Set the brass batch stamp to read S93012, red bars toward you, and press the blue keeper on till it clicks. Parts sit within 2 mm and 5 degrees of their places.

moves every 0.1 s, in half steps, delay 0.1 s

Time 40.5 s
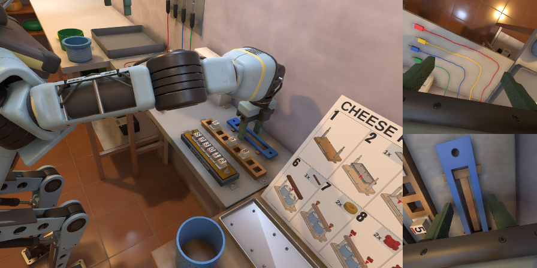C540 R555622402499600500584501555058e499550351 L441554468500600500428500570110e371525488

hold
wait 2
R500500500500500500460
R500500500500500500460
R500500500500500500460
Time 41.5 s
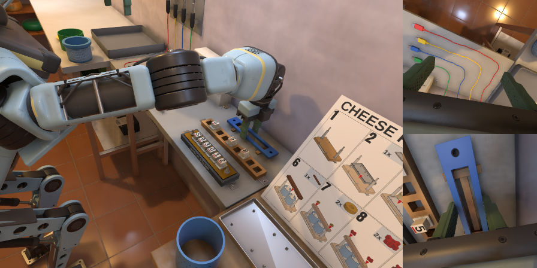C540 R555620401499600500584501555041e499550351 L441554468500600500428500570110e371525488

R471432483
R451444465
R430474449
R415496442
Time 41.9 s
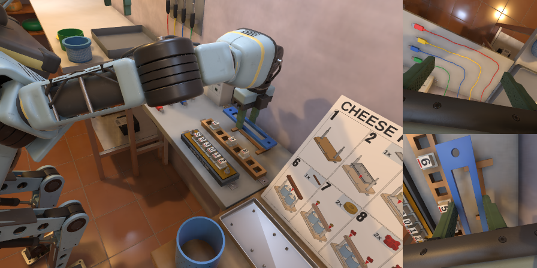C540 R547608397500600500584500555041e496542343 L441554468500600500428500570110e371525488

R411502441
R415502444
R422502449
R438508458e486524436
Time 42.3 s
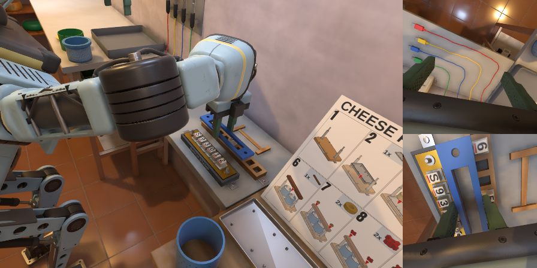C540 R527608383500600501584500555041e490541316 L441554468500600500428500570110e371525488

R455516470e492528455
R474520481
R489518493
R498512498
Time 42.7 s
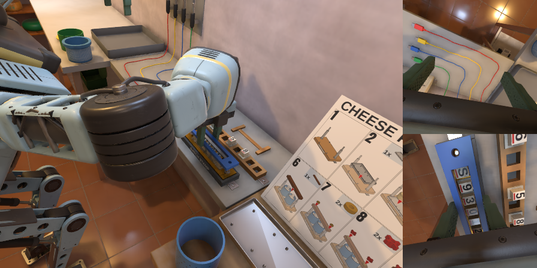C540 R520612379499600500584500555041e489545309 L441554468500600500428500570110e371525488

R500506500
R500502500
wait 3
R500502500
R502504500
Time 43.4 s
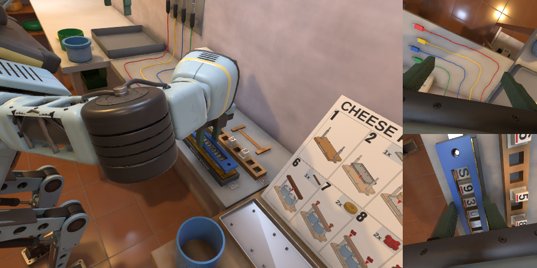C540 R520613379499600500584501555041e489545309 L441554468500600500428500570110e371525488

R502506500
R500508500
R498512500
R500514500
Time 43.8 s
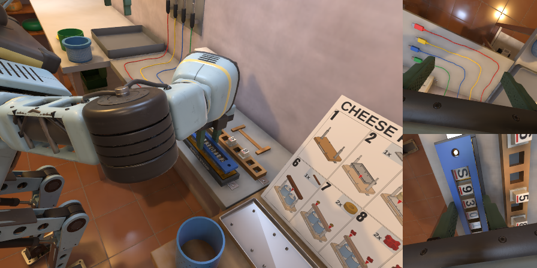C540 R520614379499600500584500555041e489546309 L441554468500600500428500570110e371525488

R500516500
R500514500
R500510500
hold
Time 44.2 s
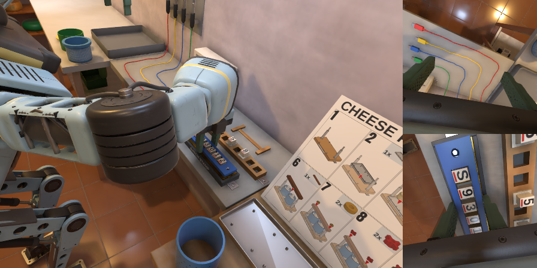C540 R520617379499600500584501555041e490546310 L441554468500600500428500570110e371525488

R500504500
hold
R500506500
R500512500
R500518500
R500526500
R500532500
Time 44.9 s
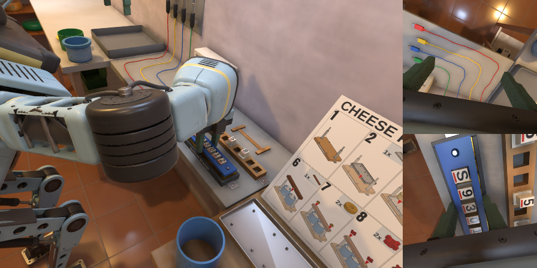C540 R520617379499600500584500555041e490546310 L440553468500600500428500570110e371525488

hold
R500530500500500502500
R500520500
R500508500
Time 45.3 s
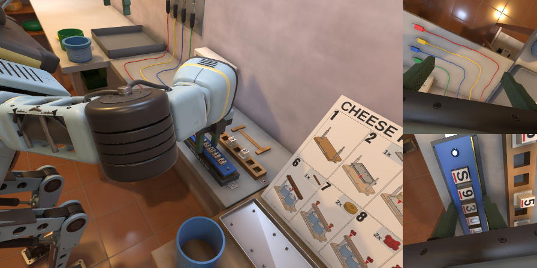C540 R520617379500600500584500555041e490546310 L440553468500600500428500570110e371525488

R500502500
R500496500
R500494500
hold
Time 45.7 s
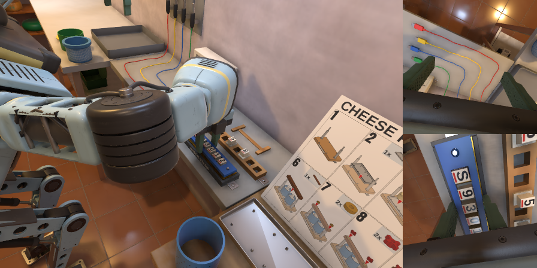C540 R520617379499600500584501555041e490546310 L441554468500600500428500570110e371525488

hold
R500494500500500500517
hold
hold
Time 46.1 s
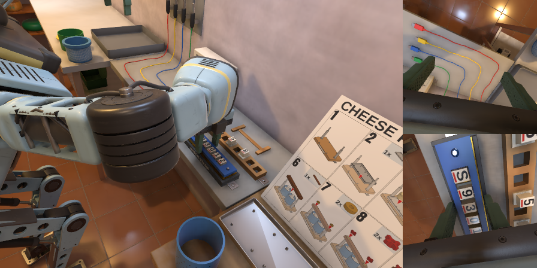C540 R520617379499600500584501555054e490546310 L441554468500600500428500570110e371525488

hold
R500490500
R500466500
R501440494
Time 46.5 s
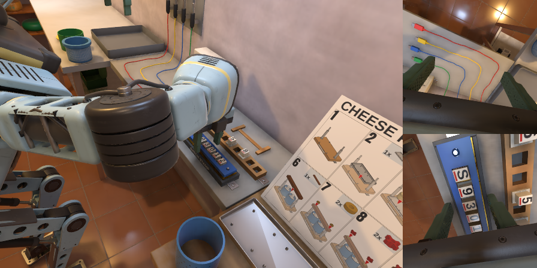C540 R520613379499600500584501555058e489545310 L441554468500600500428500570110e371525488

R500422482
R499420466
R499428450
R499442442
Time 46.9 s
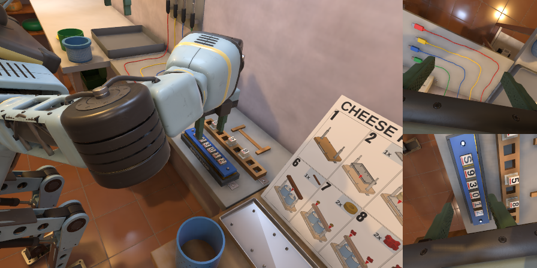C540 R520598374499600500584500555058e486543306 L441554468500600500428500570110e371525488

R499458444
R500474454
R501482466
R500490478
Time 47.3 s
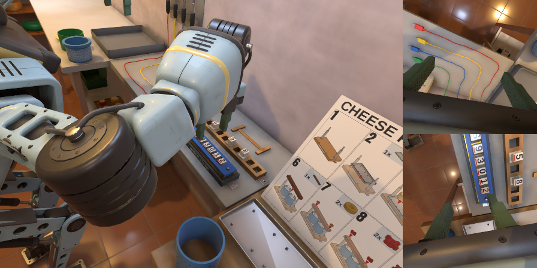C540 R520589362499600500584501555058e483550297 L441554468500600500428500570110e371525488

hold
hold
hold
hold
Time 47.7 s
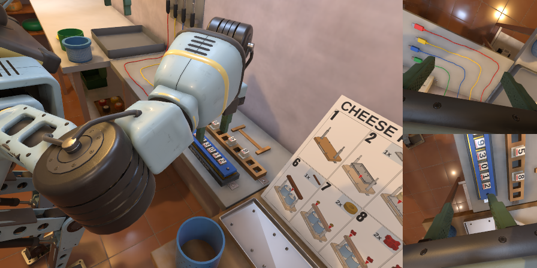C540 R520589361499600500584501555058e483551296 L441554468500600500428500570110e371525488

hold
hold
hold
hold
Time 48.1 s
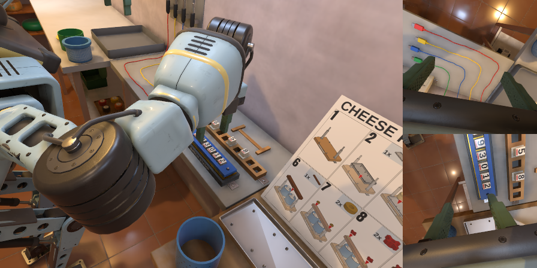C540 R520589361499600500584501555058e483551296 L441554468500600500428500570110e371525488

hold
hold
hold
hold
